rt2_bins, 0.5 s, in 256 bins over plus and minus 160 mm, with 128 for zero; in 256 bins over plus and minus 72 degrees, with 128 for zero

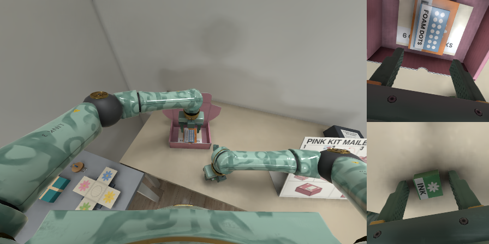R 281 -143 12, 1 0 -100, 25 -97 0, 59. L 476 -33 117, 0 -1 -100, -4 -100 1, 69. Base. Head 0 52. Camera 119 0 637, 62 0 -79, 1 -100 0

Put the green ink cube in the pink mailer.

0 128 128 128 128 128 128 194 128 128 128 128 128 128 95 128 128 128 128 128
